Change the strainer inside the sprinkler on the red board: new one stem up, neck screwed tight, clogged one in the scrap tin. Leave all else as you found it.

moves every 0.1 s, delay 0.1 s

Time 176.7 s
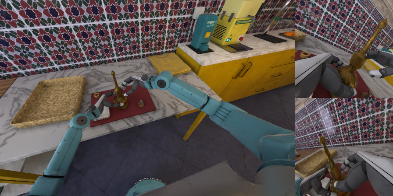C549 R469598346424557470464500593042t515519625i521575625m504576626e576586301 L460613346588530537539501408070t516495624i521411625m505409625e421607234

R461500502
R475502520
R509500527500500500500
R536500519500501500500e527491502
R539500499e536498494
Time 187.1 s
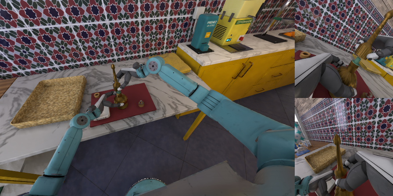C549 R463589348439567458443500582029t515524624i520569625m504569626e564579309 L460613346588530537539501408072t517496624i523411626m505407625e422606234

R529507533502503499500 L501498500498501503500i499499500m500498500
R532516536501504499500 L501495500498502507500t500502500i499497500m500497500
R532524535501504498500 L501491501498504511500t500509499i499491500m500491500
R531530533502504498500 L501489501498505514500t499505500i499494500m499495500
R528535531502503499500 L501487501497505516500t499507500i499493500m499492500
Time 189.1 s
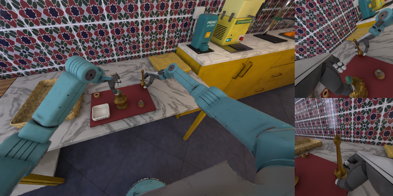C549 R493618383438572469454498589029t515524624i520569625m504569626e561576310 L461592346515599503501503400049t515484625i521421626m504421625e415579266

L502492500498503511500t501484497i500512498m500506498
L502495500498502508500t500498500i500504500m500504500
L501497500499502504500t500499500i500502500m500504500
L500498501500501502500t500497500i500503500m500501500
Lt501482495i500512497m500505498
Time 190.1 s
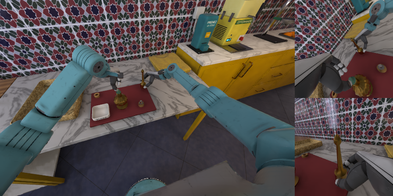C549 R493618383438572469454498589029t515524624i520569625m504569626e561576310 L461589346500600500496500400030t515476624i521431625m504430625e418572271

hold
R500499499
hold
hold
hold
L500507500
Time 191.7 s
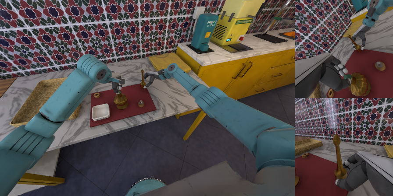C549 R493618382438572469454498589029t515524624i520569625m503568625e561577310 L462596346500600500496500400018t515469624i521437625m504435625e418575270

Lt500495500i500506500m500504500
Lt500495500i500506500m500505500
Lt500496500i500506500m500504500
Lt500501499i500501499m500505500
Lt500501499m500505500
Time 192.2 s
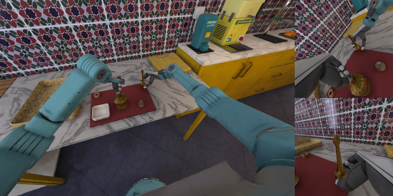C549 R493618382438572469454498589029t515524624i520569625m503568625e561577310 L462596346500600500496500400008t515465625i521443626m504441625e418575270

Lm500505500
Lt500493498i500504499m500500499
Lt501487497i500508498m500500499
Lt501482495i500511497m500502498
L500498500t501490497i499507498
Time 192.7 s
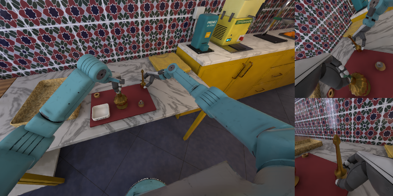C549 R493618382438572469454498589029t515524624i520569625m503568625e561577310 L462596346500600500496500400005t515465624i521445625m504444625e418575270

L500490500i499506498
L498482499m500505498
L488481493
L475485487e477496492
L463495481
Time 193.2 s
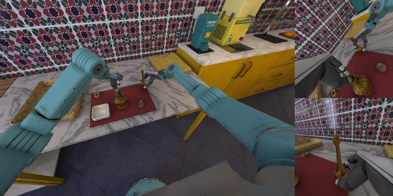C549 R493618382438572469454498589029t515524624i520569625m503568625e561577310 L459590345500600500496500400004t515463624i521446625m504443625e416573270

L458506478t501490497
L461522479t502489497i499508497
L468534483t502491497i499507497
L477539488i499506498
L483538491
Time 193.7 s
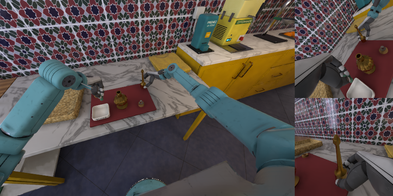C549 R493618382438572469454498589029t515524624i520569625m503568625e561577310 L440596335500600500496500400003t515463624i521446625m504443625e401579257

L489531494
L492522496
L496512498
L498505499t501492498
hold
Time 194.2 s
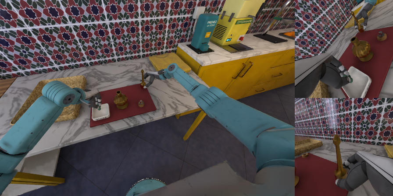C549 R493618382438572469454498589029t515524624i520569625m503568625e561577310 L434610332500600500496500400004t515463624i521446625m504444625e398584248

L500501500
hold
hold
L500507500
L500514500
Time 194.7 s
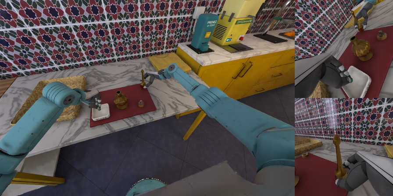C549 R493618382438572469454498589029t515524624i520569625m503568625e561577310 L434611332500600500496500400004t515464624i521446625m504444625e398584248

L500517499
L500515500t500493498i500505498m501503499
L500510500t500498499i500502499m500501499
Lt500501500i500499500m500499500
Lt500501500i500498500m500499500
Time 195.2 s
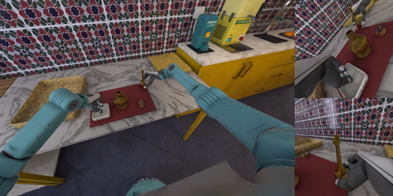C549 R493618382438572469454498589029t515524624i520569625m503568625e561577310 L434618332500600500496500400005t515464624i521446625m504444625e399587246

L500500500t500502500i500498500m500498500
Lt500502500i500497500m500498500
Lt500505500i500493500m500494500
Lt500510500i500487500m500489500
L500499500t500510500i500487500m500489500
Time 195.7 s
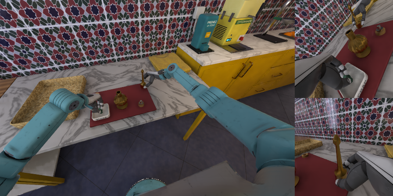C549 R493618382438572469454498589029t515524624i520569625m503568625e561577310 L434618332500600500496500400012t515468624i521442625m504440625e399587246

L500496500
L500492500
L500486500
L502478500
L508469502
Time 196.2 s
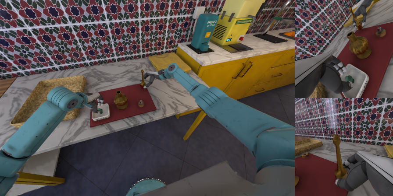C549 R493618382438572469454498589029t515524624i520569625m503568625e561577310 L434615332500600500496500400034t515478624i521429625m504429625e399586246

L515462504
L523458506e509482526
L531460508
L539468511
L546478512
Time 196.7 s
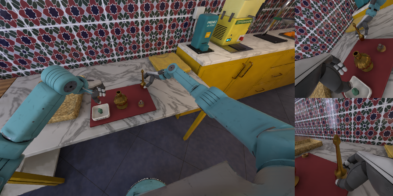C549 R493618382438572469454498589029t515524624i520569625m503568625e561577310 L444596334500600500496500400034t515478624i521429625m504429625e403579258

L551488513e533488528
L552497514e530484524
L551504514e532487520
L549512513t500499500i500501500e535496515
L544525511e533505508
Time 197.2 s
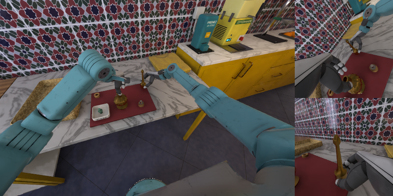C549 R493618383438572469454498589029t515524624i520569625m503568625e561576310 L470590342499600499496499400034t515478624i521429625m504429625e420571272

L537534509m500501500e527507503
L528539507e515502502
L520537505e506496503
L513529504e503495503
L509520502e502495502
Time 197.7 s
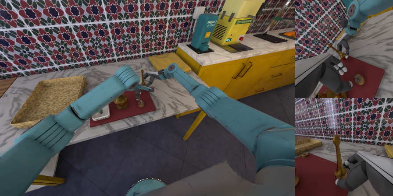C549 R493618382438572469454498589029t515524624i520569625m503568625e561577310 L488607346499600499496499400032t515477624i521430625m504430625e432571276

L505510501e499495502
Rt502534487m501487494 L501504500e498496502
hold
hold
L500500500
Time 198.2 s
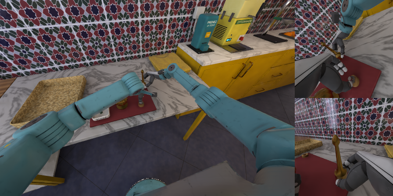C549 R493618382438572469454498589029t513524624i520568625m503569625e561577310 L491613347499600500496500400032t515477624i521430625m504430625e433569277

hold
L500502500i500499500
L500508500t501495500i500502500m500502500e499497501
Rt505534488 L500513501t500497500i500503500m500503500e498494502
L500515502i500502500m500501500e498494502
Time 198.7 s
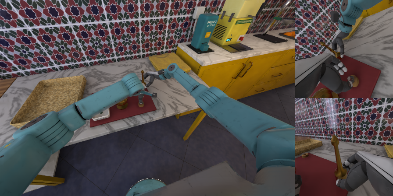C549 R493618382438572469454498589029t513524624i521568625m503569625e561577310 L491614347500600500496500400031t515476624i521430625m504430625e432569277

L500514501t500501500i500499500m500501500e499495502
Lt500499500i500501500
L500502500t501493498i500505499m500503499
Rt506535487m501487495 Lt501487497i500509498m500505499
Lt500499500i500501500m500503500
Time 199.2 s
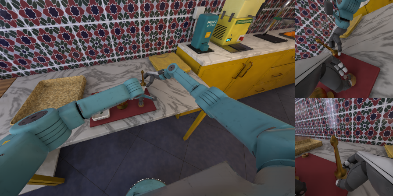C549 R493618382438572469454498589029t513524624i521568625m503568625e561577310 L491619348500600500496500400024t515472624i521433625m504433625e432567278

Lt499501502i500501501m500504501
Lt499502502m500504501
Lt500498501i500503501m500505500
Lt500495500i500504500m500506500
Lt500495500i500505500m500506500
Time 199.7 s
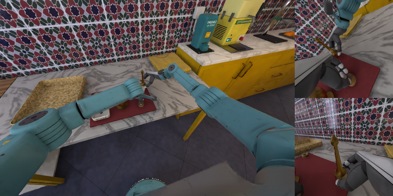C549 R493618382438572469454498589029t514524624i521568625m504568625e561577310 L491619348500600500496500400014t515468624i521437625m504440626e432567278

Lt500495500i500506500m500506500
Lt499500500i500505500m500501500
Lt500500499i500506499
Lt500494498i500503499m501503498
Lt501487496i500504498m501506498
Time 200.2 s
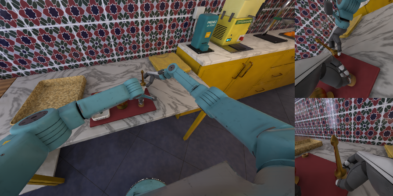C549 R493618382438572469454498589029t514524624i521568625m504568625e561577310 L491619348500600500496500400007t515466625i521444626m504444626e432567278

Lt502485496i499505498
Rt506535487 Lt501487496i499506498
L500497500m500506497
L500488500i500507497
L498476500
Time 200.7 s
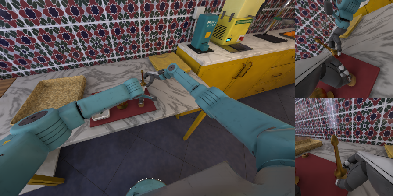C549 R493618382438572469454498589029t514524624i521568625m504568625e561577310 L491619347500600500496500400004t516463624i521444626m504445626e432567278

L493465500
L488458499
L483454499e482476503
L478454499t501487496e479475501
L469459499t501486496i499507498m501507497e475479498
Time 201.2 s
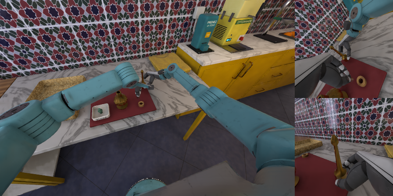C549 R493618382438572469454498589029t515524624i521568625m504568625e561577310 L486600347500600500496500400003t516463624i522445625m504445626e426558279

Rm501488496 L462469499t501484495i499509497e470486493
L458484499m500508496e469493489
L460496499t500488495i499507497m500507496e471499487
L470504499t500490497i499506498m500507497
L482506500t500490496m501506497
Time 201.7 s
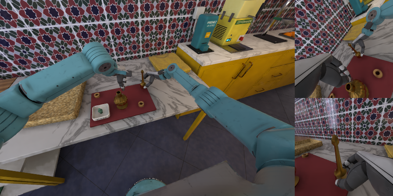C549 R493618383438572469454498589029t515524624i521568625m504568625e561577310 L467587347500600500496500400002t516462624i522445625m503445626e411552275

L491504500
L496502500t500489496
hold
hold
hold
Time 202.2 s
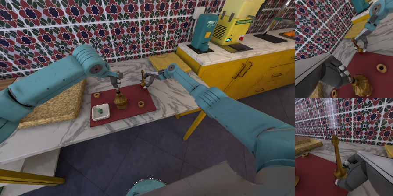C549 R493618382438572469454498589029t515524624i521568625m504568625e561577310 L461589346500600500496500400003t516463624i522445625m504445626e407553273

L500501500
L500504500
L500506500
L500506500
L500506500
L500506500
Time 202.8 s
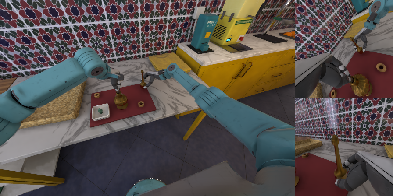C549 R493618382438572469454498589029t515524624i521568625m504568625e561577310 L461591347500600500496500400003t516463624i522445625m504445626e407554273

L500506500
L500506500
L500505500
L500505500
L500506500
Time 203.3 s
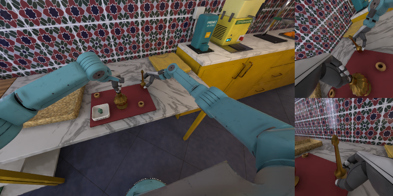C549 R493618382438572469454498589029t515524624i521568625m504568625e561577310 L461595347500600500496500400003t516463624i522445625m504445626e407556272

L500506500
L500505500
L500500500t500487496i499506497
Lt500486495i499506497
Lm501506497
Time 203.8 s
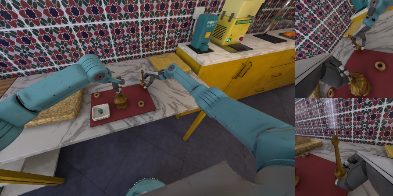C549 R493618383438572469454498589029t515524624i521568625m504568625e561577310 L461596347500600500496500400003t516463624i522446625m504445625e407557272

hold
Lt499487496
hold
Lt499489496i499506498m500506497
L500499500t500495498i499502499m500503499
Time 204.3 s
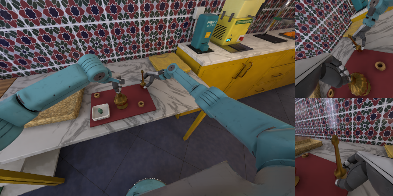C549 R493618382438572469454498589029t515524624i521568625m504568625e561577310 L461596347500600500496500400003t516463624i522445625m504445625e408557272

Lt500500499i500499500m500499500
Rt506536486i500477491m500489496 L500498500t500501500i500499500
L500498500t500502500i500498500m500498500
L500498500t500502500i500498500m500498500
L500498500t500504500i500496500m500495500
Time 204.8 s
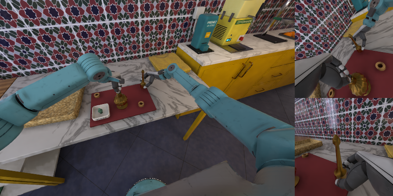C549 R493618382438572469454498589029t515524624i523568625m504568625e561577310 L461595347500600500496500400008t516466624i522443625m504443626e407557272

L500499500500499497500t500509500i500490500m500489499
L499500500501498494500t499514500i500485500m500485499
L498502499502497490500t499517500i500482500m500483500
L497503499503496487500t499518500i500482500m500483500
L497506499503495484500t500518500i499482500m500483500
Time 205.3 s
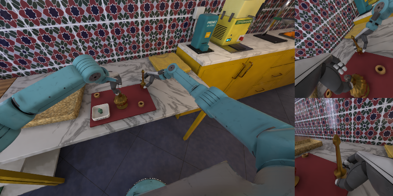C549 R493618382438572469454498589029t516524624i523568625m504568625e561577310 L461595347511599502499502400044t515482624i522424625m504424625e405559270

L496508499503495483500t500518500i499483500m500483500
L496509499503495482500t500517500i500483500m500483500
L497511499503495482500t500515499i500488500m500484500
L498512499503495482500t500509498i500493499
L497512499503495483500i500496499
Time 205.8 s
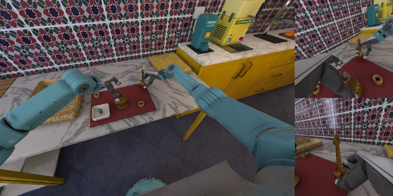C549 R493618382438572469454498589029t516524624i523568625m504568625e561577310 L461600346541591510510506401096t515510624i521397625m504396626e399569261

L497512499503494483500
R500499500 L497512499503494482500e495518481
R497493497 L497513499503495482500e496517481
R493485492 L497513499503495482500e499518481
R489476488500499500500 L498513498503495482500e501519482
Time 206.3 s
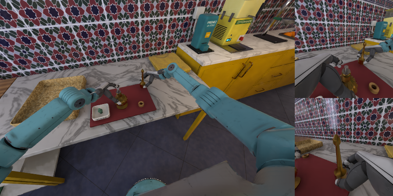C549 R492616382438572469454498589029t516524624i523568625m504568625e562577310 L461605346566572520522506403096t515512623i521394624m504394625e397579251

R486469484 L498512498504494483500e502518483
R484466482499499500500 L497513499504494483500e504517484
R484465481498498501500 L498513499503495483500t500498501i500503501m500503500
R482465481 L499512499503495483500
R481467480 L499511499503495485500t500496501i500501500m500501500
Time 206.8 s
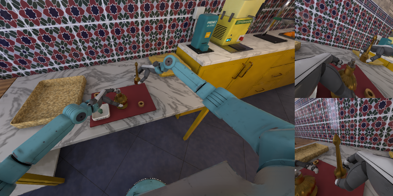C549 R485599373438571467452499588029t516524624i523568625m504568625e568577309 L460611346583547531533503406096t515511623i521396625m504396625e398588243

R479472477499498500500 L499509499502496488500i500502501m500502500
R476477474499497501500 L499506499501497491500t500497501i500503501
R474485472499497501500 L499504500501499495500t500493500i500508500m500507500
R475493472498498500500 Lt500488500i500512500m500511500
R479499477498498500500 Lt500489500i500510499m500512500
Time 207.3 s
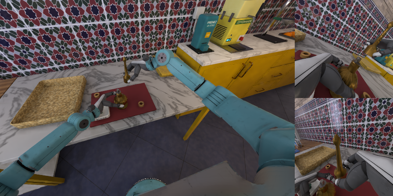C549 R472587359439571464449500586029t516524624i523568625m504568625e568575310 L460614346588531536538500408085t515503625i521404626m504401625e399591240

R484501483 Lt500490500i500510500m500512500
R489501487500499501500 Lt500496500i500502500m500501500
R492502490 Lt501482500i500510501m500504500
R492502491 Lt502467497i499519499m500508499
R492502492 Lt503460495i499525499m500512499
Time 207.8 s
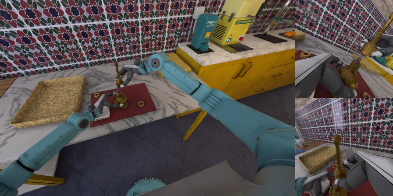C549 R465588351439570462448501585029t516524624i523568625m504568625e565578309 L460614346588531536538500408073t515497624i521410626m504409625e399591240

R493502492 L500501500t503462495i499525498
R493503492i497476491m501490497 Lt503461494i499526497m501515498
R495502495 L500502500
L500503500
hold
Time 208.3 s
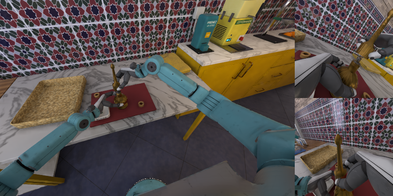C549 R462589347439570462448501585029t516524624i521568625m504567625e563579308 L460614346588531536538501408071t515496625i522411625m504409625e399591240

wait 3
R500500501
hold
R500500501
hold
hold
R500505500501500498500
R500510500503500497500
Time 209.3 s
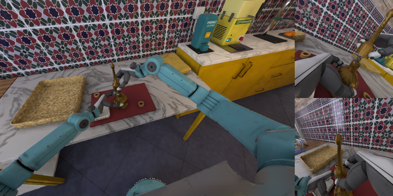C549 R462590348439570462448501585029t516524624i521568625m504567625e563579309 L460614346588531536538501408071t516496625i522411625m504409625e399590241

R500511501504500496500
R500510501503500497500t503535486
R500508501
R500506500
R500505500
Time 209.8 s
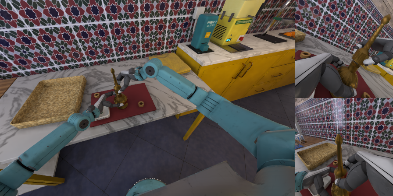C549 R462595348443574465447499585029t516524624i521568625m504567625e563580308 L460614346588531536538501408071t516496625i522411625m504409625e399590241

R500505500500501499500
R500504499500508499500
R501502499501515500500
R501502498500518500500e504509493
R501502499500519500500
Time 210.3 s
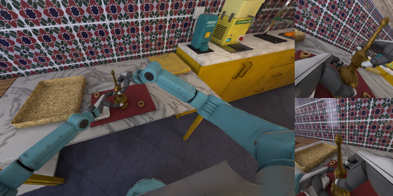C549 R462596348439575474460499592029t516524624i521568625m504567625e564583306 L460614346588531536538501408070t516495625i522411625m504409625e399590241

R501502499500519499500
R501502499500518499500
R500502500500512500500
hold
R500502501t502535486m501491497
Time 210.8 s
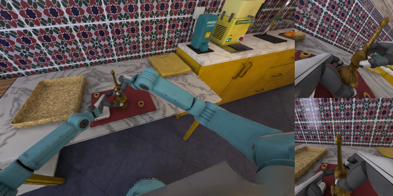C549 R462596347434575492486499599029t516524624i521568625m504567625e562588303 L460614346588531536538501408070t516495625i522411625m504409625e399590241

hold
R500500501
hold
hold
hold
R500500500
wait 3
Rt502533488i500477491
Rt501517496i500489497m500496499
Rt500499500i499500500m500500501
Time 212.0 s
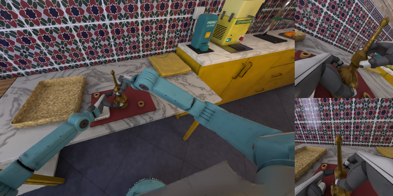C549 R462596347434575492487499599029t515524624i521568625m504567625e561588302 L460614346588531537538501408070t516495625i522411625m504409625e399591241

Ri499501500m500501500
Rt500499500i499501500m500502500
Rt500499500i500502500
Rt500498500i500503500m500503500
Rt500494500i500506500m500506500
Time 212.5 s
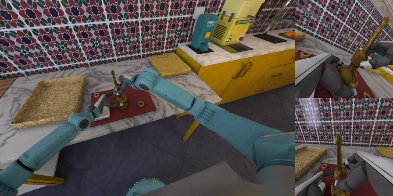C549 R462596347434575492487499599035t515521625i521571626m504570625e561588302 L460614346588531537538501408070t516495625i522411625m504409625e399590241

Rt500496500i500504500m500505500
Rt500499500i500501500
hold
R509502496499500504500
R524505490498500510500
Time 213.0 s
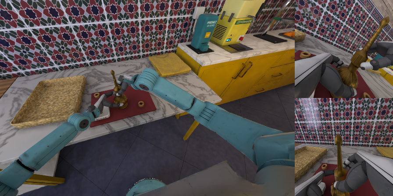C549 R463596347434574492487499599043t515518624i521575626m504575625e562588302 L460614346588531537538501408070t516496625i522411625m504409625e399591241

R523505499497499515500
R509504520497498516500
R485502526498499512500
R463501512499499505500
R464499490
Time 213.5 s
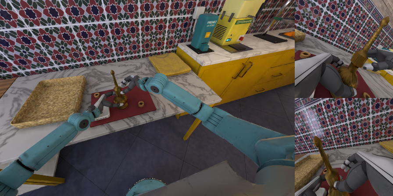C549 R464598352419557488485500599044t514516624i521575626m504575625e569592298 L459614346588531537538501408070t517495625i522411625m504409625e399590241

R483501473500499500500t502505500 L504504498499500500500i497527497m502515498
R513501475t502507500e518508489
R538500489t501502500e539500493
R535500510500499500500
R515501526t500499500i500495499m500494498
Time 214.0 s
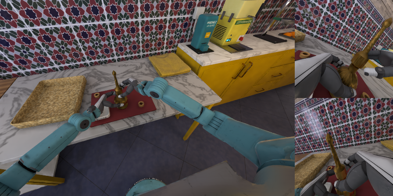C549 R467597344419557487484500599045t515519625i521580626m504577626e570594295 L460614346588530537539501408070t515496625i522411625m505409625e400592240

R486500526500499500500m500499500
R461500511
R464500490500499499500
R483503471500499499500t501504500
R513502475t502506500 Lt497462494i499527498
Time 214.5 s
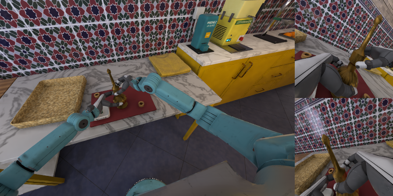C549 R458597348420558484481500598045t514515625i521575625m504575626e564591299 L460614346588530537539501408070t518495625i521410625m505409625e399591240

R538500491500499500500t501502500
R536501512e534489503
R515501527m500494498 Lt503460494i498524498m499513499
R485500526500499500500m500498499
R461501510500498500500m500500499
